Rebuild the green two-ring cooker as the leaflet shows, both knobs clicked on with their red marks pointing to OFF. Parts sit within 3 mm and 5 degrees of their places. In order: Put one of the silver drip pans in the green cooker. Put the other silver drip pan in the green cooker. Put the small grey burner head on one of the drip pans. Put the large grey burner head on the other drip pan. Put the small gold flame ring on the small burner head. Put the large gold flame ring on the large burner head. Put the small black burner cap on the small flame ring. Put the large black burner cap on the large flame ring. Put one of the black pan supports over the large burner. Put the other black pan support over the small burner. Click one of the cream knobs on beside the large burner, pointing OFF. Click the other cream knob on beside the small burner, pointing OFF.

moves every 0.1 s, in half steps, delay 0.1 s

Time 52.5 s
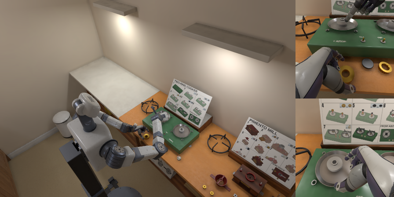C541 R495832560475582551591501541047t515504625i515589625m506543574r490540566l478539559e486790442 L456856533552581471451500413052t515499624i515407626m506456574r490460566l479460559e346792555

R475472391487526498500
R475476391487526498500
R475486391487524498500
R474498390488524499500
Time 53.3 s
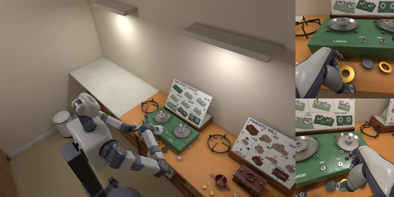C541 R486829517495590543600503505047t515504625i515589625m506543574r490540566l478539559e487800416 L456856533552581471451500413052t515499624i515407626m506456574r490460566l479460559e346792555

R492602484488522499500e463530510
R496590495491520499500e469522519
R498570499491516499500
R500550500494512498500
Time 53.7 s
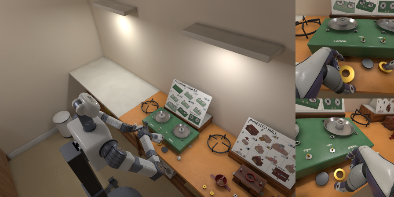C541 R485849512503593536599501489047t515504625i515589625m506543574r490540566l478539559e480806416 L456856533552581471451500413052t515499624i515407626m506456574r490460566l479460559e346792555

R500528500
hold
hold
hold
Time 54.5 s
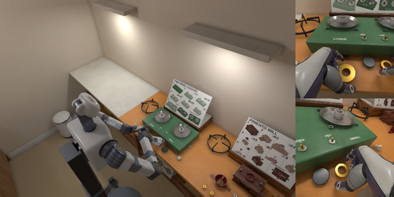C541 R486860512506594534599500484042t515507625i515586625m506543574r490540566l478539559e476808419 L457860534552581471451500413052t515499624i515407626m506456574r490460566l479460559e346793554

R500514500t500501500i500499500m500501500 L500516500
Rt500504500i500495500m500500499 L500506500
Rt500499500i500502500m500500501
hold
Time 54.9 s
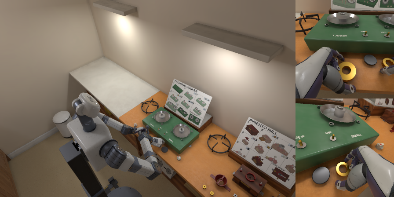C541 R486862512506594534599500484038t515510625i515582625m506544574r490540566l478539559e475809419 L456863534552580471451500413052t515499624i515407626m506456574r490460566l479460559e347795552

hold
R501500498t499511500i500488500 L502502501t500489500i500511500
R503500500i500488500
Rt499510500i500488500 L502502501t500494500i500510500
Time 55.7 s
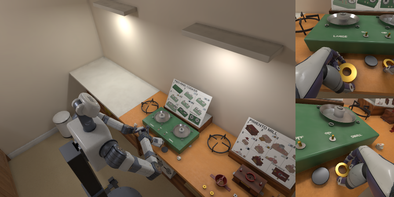C541 R486862512505594534599500484024t515519625i515573625m506544574r490540566l478539559e475809418 L457863535552580471451500413041t516494625i515421626m506456574r490460566l479460559e347795553

Rt501516497i502484497m500500497 Lt500480498i501516497m500500497r500500497l501500497
Rt500514498i501487498m500500497r500500497l501500497 Lt500481497i501517497m500500497r500500497
Rt500509499i501493499m500500497r500500497 Lm500500497r500500497l501499498
Rt500507499i501494499m500500497l500500498 Lm500500497r500500497l500500498
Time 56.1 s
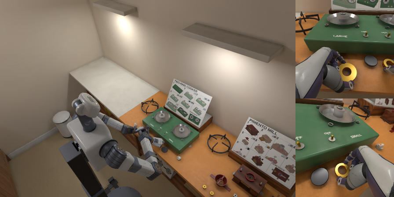C541 R487862511506594534599500484023t515520624i515570625m506544570r490540562l479539556e475809418 L457863534552580471451500413034t516488624i515423625m506456570r490460562l479460556e347795553

R499490502m500500497r500500497l500500498 L500492500t500482498m500500497r500500497l500500498
R499470502m500500497l500501498e513490502 L500474500m500500497l500500498
R502446501500498500500m500500497r500501498 L502448501500498500500i502517497m500500497r500499497l500499498
R502428501500496500500 L503428502500496500500e500470524
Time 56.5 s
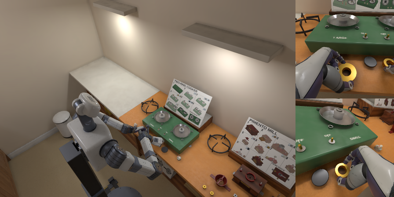C541 R487858512506594534599500484023t515519624i515571625m506544566r490540559l479540553e476808418 L457860535552581471451500413034t515488624i515423625m506456566r490460559l479460553e347794553

R504414501499494502500t501509498i501491498m500501498r499501498l500501499 L510414510500494500500m500499498l500499498e504466528
R515402503500494500500t501511498i501490498m500501498 L522408521500494500500e513464529
R536410511500492500500t501513498i501488497r500501498l500501499 L538418540500494500500t502482498m500499498r500499499l500499499e523466526
R564434521500492500500t501514498i501486497l500501499 L553436556500494500500e536470521
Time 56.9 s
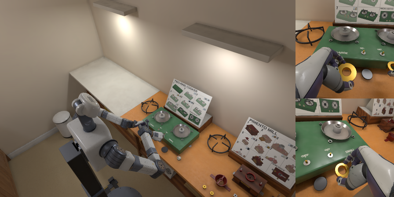C541 R488840512504594534599500488023t515520624i515571625m506545564r490541557l479541552e482804419 L460842538553581473455500411034t515488624i516423625m506455564r490459557l478459551e347788558

R589458527500492500500t502516497i502485496r500501499 L564456569500492500500e544476517
R600476528500494500500i502484496r499501499 L569470572500492500500r499498499e552482513
R604484531500494500500 L572480574500492500500e556486508
R604488531500492500500 L572484574500494500500e558488505
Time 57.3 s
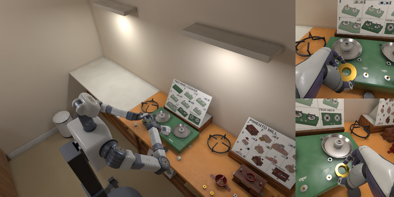C541 R506833518502594533600500493023t515520624i515570625m506545563r490542556l478542551e489797421 L473834552554581476460500408034t515488624i516423625m506455562r490457556l478458551e356783562

R602492530500492500500 L571488576500494500500e559488501
R600496528500494500500 L569494575500492500500e561490497
R593498528502494501500 L566498570501492498500e562492493
R581504524503494500500 L557504561501494498500e556494491
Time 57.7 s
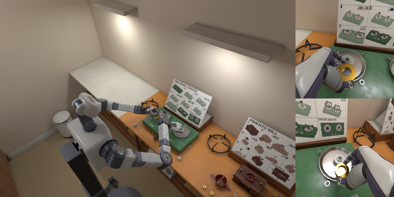C541 R527831525500594533600501498023t515520624i515570625m506545563r489543556l478542551e494790425 L488832568555581478464499407034t515488624i515423625m506455562r489457556l478458551e369780563

R559514518501496498500 L542508548500494500500e547496490
R535524510 L528512533e537500490
R515522503501498498500 L516512519
R503512500
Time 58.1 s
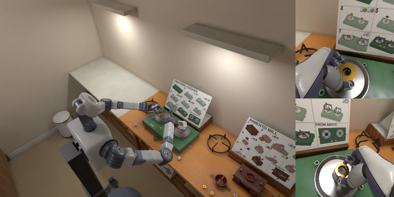C541 R538834528499594533600501501023t515520624i515570625m506545563r489543556l478542551e495786430 L496834577556580479467499406034t515488624i516423625m506455562r489457556l478458551e379779561

R500504500
L498498499
hold
L500500500
R500502500 L502504501503500500500
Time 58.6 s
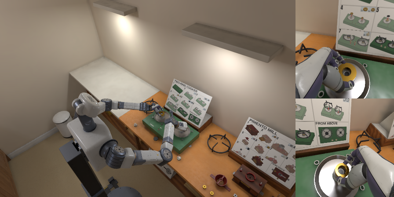C541 R538836528499594534600500502023t515520624i515570625m506545563r489543556l478542551e495787430 L496835577556580480467499406034t515488624i516423625m506455562r489457556l478458551e380779560

R500506500 L503508500
R498510499 L501510498
R498512499 L501510498
R498512499498500499500 L500510500
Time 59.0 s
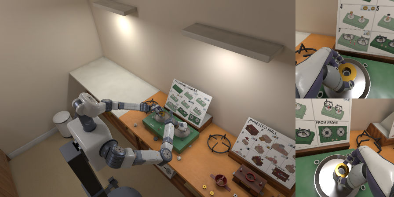C541 R538837528499594534600500502023t515520624i515570625m506545563r489543556l478542551e494787430 L497837577556581481467500406034t515488624i516423625m506455562r489457556l478458551e380780560

R500510500 L500510500
R500508500 L499508502
Lt503482498
Rt500517496
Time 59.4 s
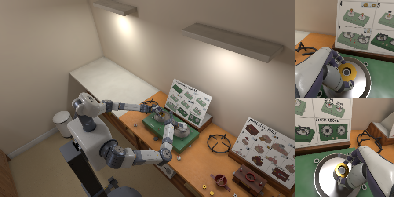C541 R538839528500594533600500502023t516520624i515570625m506545563r489543556l478542551e494788430 L497839577556581481467500406034t516488624i516423625m506455562r489457556l478458551e381781559

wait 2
Rt500511498i501489498 L500502500t501487499i501512499
R501506498t500503500i500497500 Lt500496500i500504500
Rt500499500i500501500 Lt500501500i500499500
R500504500t500497500i500503500 Lt500503500i500497500
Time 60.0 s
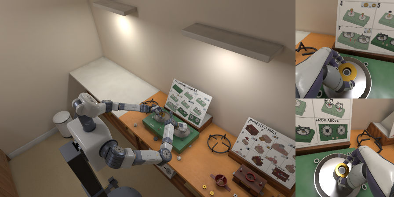C541 R538839528500594534600499502024t515519624i515571625m506545563r489543556l478542551e494788430 L497839577556581481467501406035t517489625i515422625m506455562r489457556l478458551e381782559

R500502500t500495500i500506500m500500501r500500501 L500500500t500505500i500494500m500500501
R500496500t500490500i501512500m500499505r501497503l500500503 L500496500t499510500i500488500m500501505r500501502l500500503
R493484500t500494500i501509500m500500506r500498506l501498505 L498488499t499507500i500491500m500502507r500502506l501502505
R481474499i500505500m500500506r500499504l501497504 L497480498t499503500m500502508r500501504l501503506
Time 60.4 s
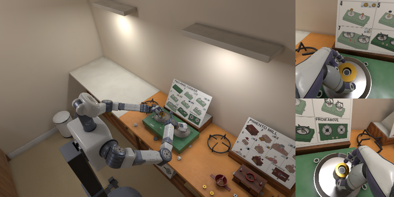C541 R538839528500594533600500502036t515512624i515581625m506544566r490541558l478542553e493788430 L497839577556581481467500406048t516496625i515412626m506456566r490458557l478458552e381781559

R464466499503504500500m500500505r500500503l500498504 L491472496m500500506r500501506l500501503
R448462497506506499500m500499504r500500502l500499504 L483470490t499499500m500499504r500501505l500500502
R428456497508508499500m500499503r500500502l500500502 L470472480r500502503l501501502e465490517
R415452495508510499500r500500502l501500502e494512488 L456480476m500500501r500500502l501501503e454494516
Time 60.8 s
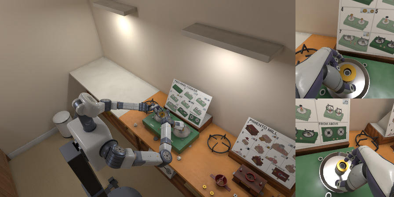C541 R530831528501593536600499499038t515510624i515583625m506544573r490540563l478539558e494789428 L494833576556581481467500406050t515497625i515410625m506456573r490460564l478460557e378780561

R406450496508512499500r500500502e491512496 L446490468498500499500r500500501l500500502e446500513
R402452496510512500500r500500502e485516504 L437498464l500500501e440504508
R398460495510510500500r500500502e479520509 L434506462498500499500e438506507
R396462496510510500500e475520517 L434510462e439506503
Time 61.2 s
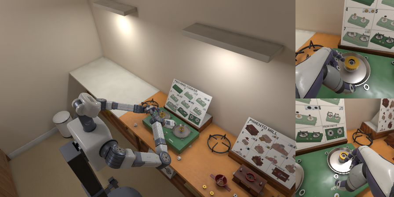C541 R511821527505590542600499491038t515510624i515583625m506543574r490540565l479539560e492792427 L483831569557580481467500405049t515497625i515410625m506457574r490460566l478461560e367780563

R394472497508512499500e468524524 L435516460e441508499
R392486496508512499500e460528528 L433520459e441508497
R399520496508512499500e454534519 L435522460e445506494
R414552497508510499500 L437524461498500499500e446506493
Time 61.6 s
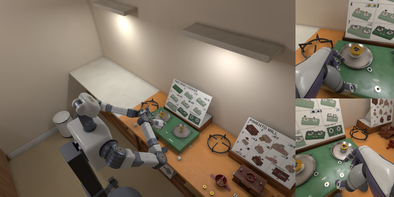C541 R489817526510587548598499483038t515510624i515583625m506543574r490540566l479539560e485797430 L469834561557580481468500405049t515497625i515410625m506457574r490460566l478461560e355781563

R438582497510510500500 L438526463e447506491
R464598499510512500500 L440528464e450506491
R484608498511512498500 L445528467e455504490
R491608499510510497500 L451530472500502500500e461506489
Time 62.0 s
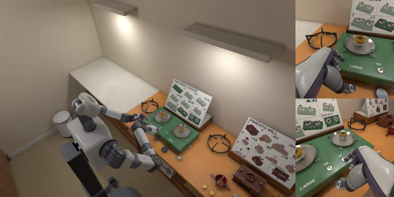C541 R478833525515584553597499474038t515510624i515583625m506543574r490540566l479539560e476805430 L456840553557580480468500405049t515497625i515410625m506457574r490460566l478461560e344783561

R494596498508508499500 L462530477e471506489
R496580499507508500500 L471532482498500499500e480510490
R498562499506506499500 L483530490e489510492
R501546498503506500500 L492526497
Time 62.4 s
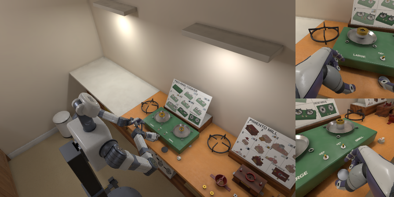C541 R477852525519580557595500468038t515510624i515583625m506543574r490540566l479539560e469810427 L449846548558579480467500406049t515497625i515410625m506457574r490460566l478461560e338784559

R501524498 L500514500
hold
R500500500
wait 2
R502512501
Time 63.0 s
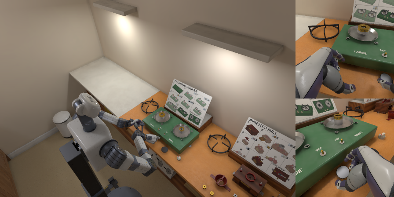C541 R478856525520580557594500467038t515510624i515583625m506543574r490540566l479539560e467812427 L449849548558579480467500405049t515497625i515410625m506457574r490460566l478461560e337785558

R504522501 L500500500
R503526500
R500522500
R500520500
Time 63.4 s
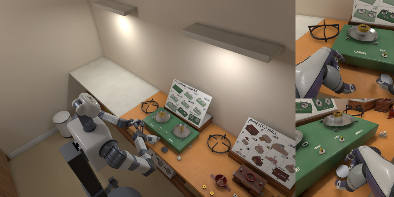C541 R478860525520580557594500467038t515510624i515583625m506543574r490540566l479539560e466812427 L449848548558579480467500405049t515497625i515410625m506457574r490460566l478461560e337785558

R500514500
R501508498
hold
Ri500499500
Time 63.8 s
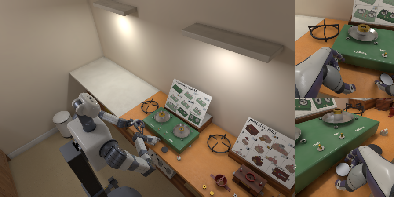C541 R478862525520580557594500467038t516510624i515583625m506543574r490540566l479539560e465812427 L449848548558579480467500405049t515497625i515410625m506457574r490460566l478461560e337785558

R500504500500500500500t499500500
hold
Rt499512500i500488500
R501502498
Rt499511500i500488500
R503504500t499498500i500499500
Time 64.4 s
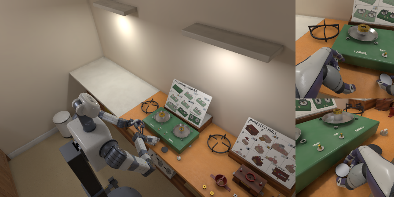C541 R478862525520580557594500467026t516518625i515575626m506543574r490540566l479539560e465813427 L449848548558579480467500405049t515497625i515410625m506457574r490460566l478461560e337785558

R504504498t500504499i501493499m500500499r500500499l500500499
Rt500512498i501487497m500500497r500500497l500500497
R503502500t500517497i501485497l501500497
Ri501486497m500500497r500500497
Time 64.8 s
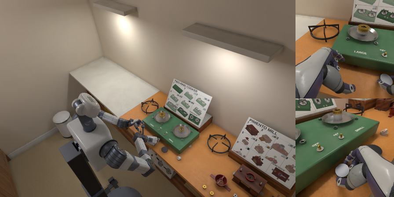C541 R479863525520580557594500467025t516518624i515572625m506543572r490540564l479539558e465813427 L449848548558579480467500405049t515497625i515410625m506457574r490460566l478461560e337785558

Rt500519496i502483496m500500497r500500497l501501497
Rm500500497
Rm500500497r500500497l500500498
R501500498t500518496m500500497r500501497l500500498
R501482498500498500500
R502460501t500515497i501485497m500500497r500501498l500501498e518490496
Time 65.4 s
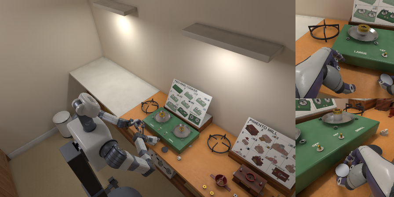C541 R479862524520580557594500467024t516519624i515572625m507543567r490540559l479540554e465812427 L449848548558579480467500405049t515497625i515410625m506457574r490460566l478461560e337785558

R502436501500496500500t501510499i501491499r500501498e527486497
R502420501500492500500t501508499i501492499m500501498e531484495 L501498498
R504406501500490500500t501510498i502490498r499501499l500501499e535482493 L507492490
R506398502500490500500t501512498i502488497m500501499r499501499e537478497 L517484480
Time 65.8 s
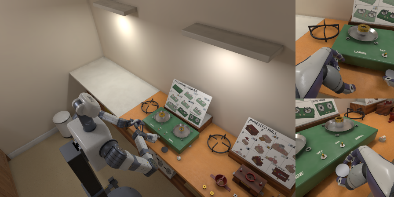C541 R479851524518580557595500470024t515519624i515573626m507544564r490541557l479541552e470810426 L449848548558579480467500405049t515497625i515410625m506457574r490460566l478461560e338785558

R519396501500490500500t501514498i502486497e541474498 L529486467
R534404500500488500500t501516497i501485497r500501499e544470497 L539490457
R563422501500488500500t501518496i501484496e550466489 L547492445
R585442505500490500500i502483496e553464482 L555492438
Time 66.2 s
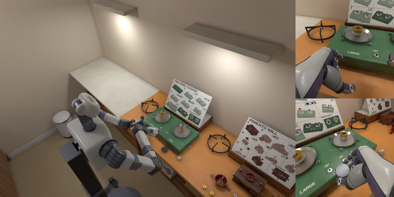C541 R482831525514580559597500477025t515519624i515572625m506545563r490542556l478542551e478805425 L454846542558579480467500405049t515497625i515410625m506457574r490460566l478461560e343789557

R600462506500490500500e551462478 L558496433
R605472505500490500500e546462474 L559498432
R609480503500488500500e543464472 L559500429
R608484501500488500500e539466474 L560500430
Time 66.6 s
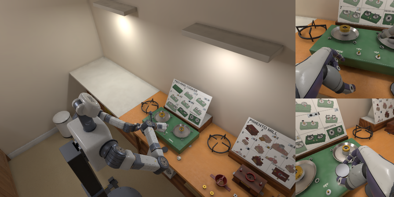C541 R501821526509580559599500485024t515520624i515572625m506545563r490543556l478542551e489797421 L466845529558579480467499406049t515497625i515410625m506457574r490460566l478461560e356796552

R608490501500490500500e535466479 L559500432
R608496504501490498500e531468485 L558500433
R605512505500490500500e523474489 L555504434
R594530504500490500500e514482495 L553504437
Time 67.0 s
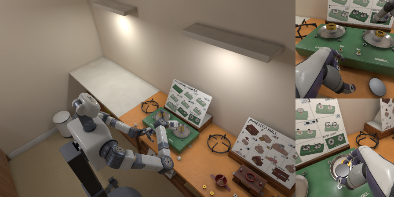C541 R523819527504580560600500493024t515520624i515572625m506545563r490543556l478542551e496790417 L478845515558579480467500405049t515497625i515410625m506457574r490460566l478461560e371803543

R566548501500490500500e502494497 L546502447
R536562499501492498500e494508498 L537500455
R511560498500494500500 L527500466
R500546500 L520500475
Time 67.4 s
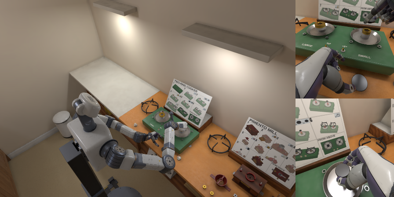C541 R538828528500580560600500500024t515520624i515572625m506545563r490543556l478542551e497789417 L488845504558579480467500405049t515497625i515410625m506457574r490460566l478461560e382806535

R497524500 L512500487
R497510500
hold
hold
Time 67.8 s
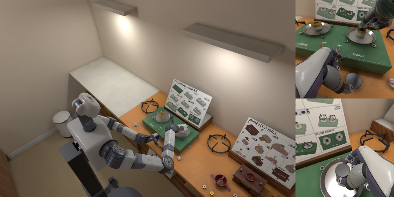C541 R538834528499580560600500501024t515520624i515572625m506545563r490543556l478542551e496790417 L491846501558579480467500405049t515497625i515410625m506457574r490460566l478461560e386807532

R500504500
R500508503502500501500
R500510503
R499510502
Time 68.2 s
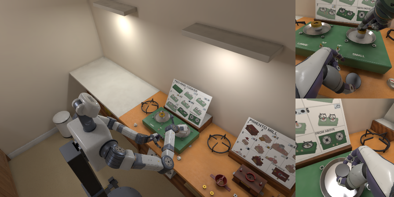C541 R538835528499580560600501501024t515520624i515572625m506545563r490543556l478542551e496791418 L491846500558579480467500405049t515497625i515410625m506457574r490460566l478461560e386807532

R500510500
R500512500
R500510500
R500506500
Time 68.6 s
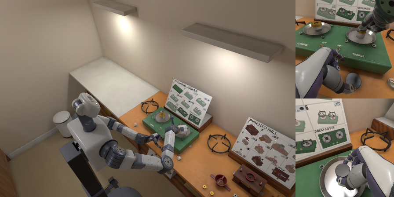C541 R538837528499580560600501501024t515520624i515572625m506545563r490543556l478542551e495792418 L491845500558579480467500405049t515497625i515410625m506457574r490460566l478461560e385807532

hold
hold
R500506500t501512498i501488498 L502500497
Rt500503500i500497500 L506500495
Rt500498500i500502500 L507500493
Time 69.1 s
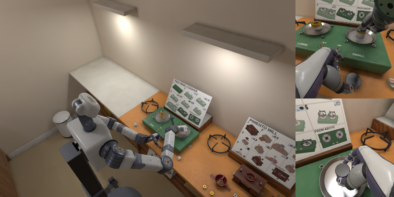C541 R538837528499580561600501501025t516519624i515573625m506545563r490543556l478542551e495792418 L491845500558579480467500405049t515497625i515410625m506457574r490460566l478461560e386807532

R500504500t499496500i500503500 L507502493
R500500500t499494500i500506500m500500501r500500501l500500501 L507502493
R500494500t500493500i500508500m500499505r500500503l500500503 L507504493
R505484496t500496500i500505500m500498507r500499503l500499503 L507504490
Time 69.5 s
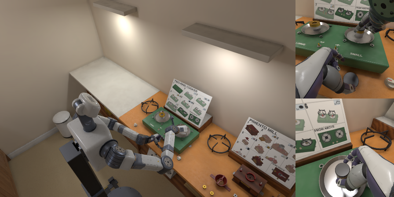C541 R538838528499580560600501501032t515514624i515578626m506545563r490543557l478542552e494792418 L493846499558579480467500405049t515497625i515410625m506457574r490460566l478461560e387807530

R511476491500502500500m500499507r500498506l501498505 L507506490
R524472478500510500500m500500506r500499504l501498504 L507510490
R537474465500518500500r500500504l500500503e513488482 L509512491
R552480452500526500500r500500502l500500502e511488481 L507514490
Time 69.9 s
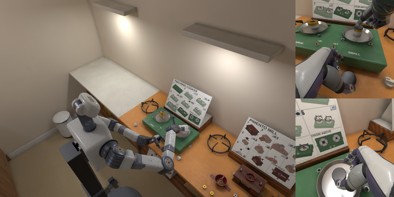C541 R541833525502580560600501496036t515511624i515582626m506543572r490541562l479539557e496791416 L494847497558579480467500405049t515497625i515410625m506457574r490460566l478461560e389807528

R562484441498530499500m500500501r500500502l500500502e510490483 L505514494
R567490435497534500500r500500502e506494485 L504516495
R571494433497536500500e507494487 L502516497
R573498434499536502500r500499501e506494492 L502516497
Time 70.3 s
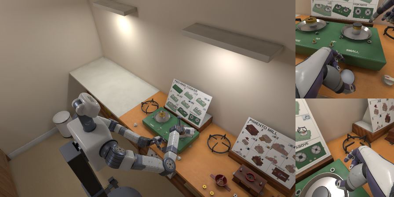C541 R555830513515580558597501475036t515511624i515582626m506543574r490541565l478539559e498789413 L496850495558579480467500405049t515497625i515410625m506457574r490460566l478461560e390808526

R574502432499536502500e505494496 L502514497
R574506432498536499500e504492501 L501512498
R572508431498536499500 L501512498
R570510434498536499500 L501510498
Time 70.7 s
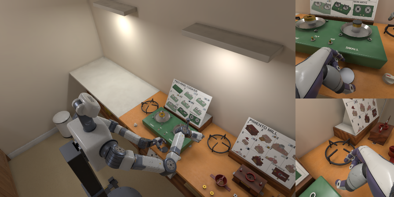C541 R571831499528581552587501451036t515511624i515582626m506543574r490540566l478540559e499787412 L496853495558579480467500405049t515497625i515410625m506457574r490460566l478461560e390809525

R567514438497536500500 L501510498
R562516446497532500500 L500508500
R550518455497526500500 L499508502
R536518467500520500500 L499506502e502498504
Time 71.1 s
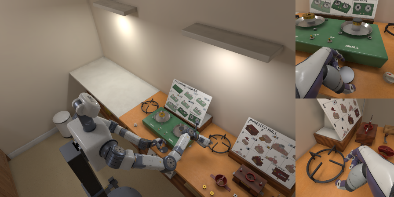C541 R585834487539582542573500432036t515511624i515582626m506543574r490540566l478540559e499786415 L496855495558579480467500405049t515497625i515410625m506457574r490460566l478461560e390809524

R524520478500514500500 L500506500
R512514487498508499500
hold
hold
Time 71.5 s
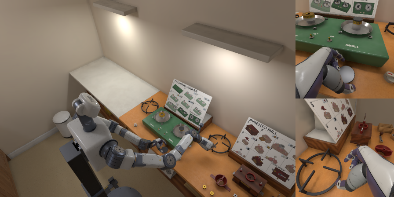C541 R589837482543582539567500426036t515511624i515582626m506543574r490540566l478540559e499785419 L496856495558579480467500405049t515497625i515410625m506457574r490460566l478461560e390809524

L500500500
hold
L500506503
L500518503
L500526503
L499526502
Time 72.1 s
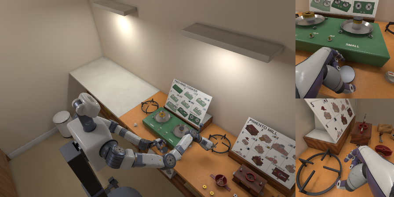C541 R589837482543582538567500426036t515511624i515582626m506543574r490540566l478540559e499785419 L496858495558579480467500405049t515497625i515410625m506457574r490460566l478461560e390809524

L499522502
L498518499
L500512500
L500506500
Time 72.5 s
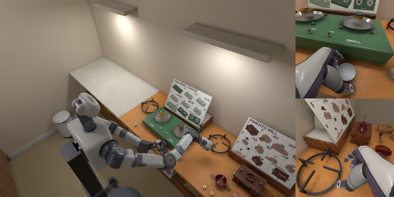C541 R589837482543582538567500426036t515511624i515582626m506543574r490540566l478540559e499785419 L496862495558579480467500406049t515497625i515410625m506457574r490460566l478461560e390810522

hold
hold
R502500501 Lt499489500i499512500
L500502503
Lt500490500i500511500
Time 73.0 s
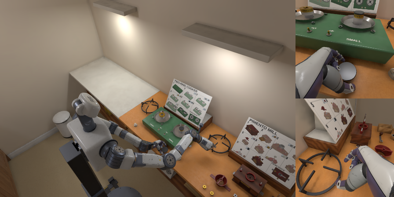C541 R589837483543582538567500426036t515511624i515582626m506543574r490540566l478540559e499785420 L496863495558579480467500406042t516492625i515415626m506457574r490460566l478461560e389810522

L500504503t499496500i500500499
L500504503i501505500l501500499
L502504504t500489499i501512499m500500497r500500497l501500497
Lt499484498i501517498
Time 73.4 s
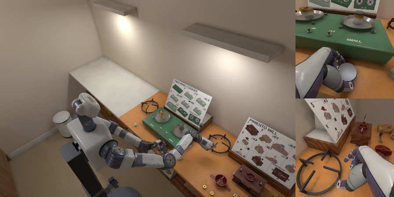C541 R589837483543582538567500426036t515511624i515582626m506543574r490540566l478540559e499785420 L496863496558579480467500406037t516489625i516419625m506457574r490460566l479461559e389810523

Lm500500497r500500497l501500497
Lt500481497i501518497m500500497r500500497l501499497
Lm500500497
Lm500500497r500500497l500500498
L500492500t500482498m500500497r500499497l500500498
